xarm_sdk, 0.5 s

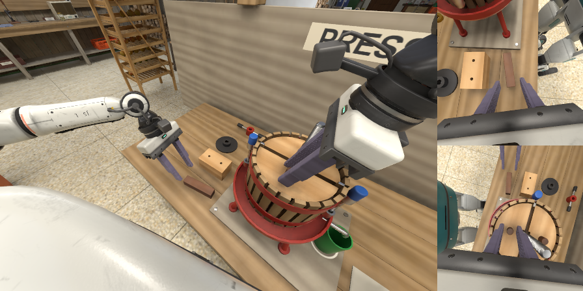R 352 -39 274, 4 24 -97, 99 -16 0, 34. L 362 259 89, -4 -40 -92, -100 9 0, 54. Base. Camera 143 31 529, 63 27 -73, 39 -92 0
right.set_servo_cartesian([351.6, -38.5, 273.5, -179.9, -14.4, 80.5])
right.set_gripper_position(227)
left.set_servo_cartesian([362.3, 258.9, 88.7, 180.0, -23.8, -95.2])
left.set_gripper_position(356)
base.move(0.0, 0.0, 0.0)

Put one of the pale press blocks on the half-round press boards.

right.set_servo_cartesian([352.8, -70.7, 314.3, -180.2, -15.2, 72.3])
left.set_servo_cartesian([362.3, 258.9, 88.8, 180.0, -23.8, -95.2])
base.move(-0.1, 0.0, 0.0)
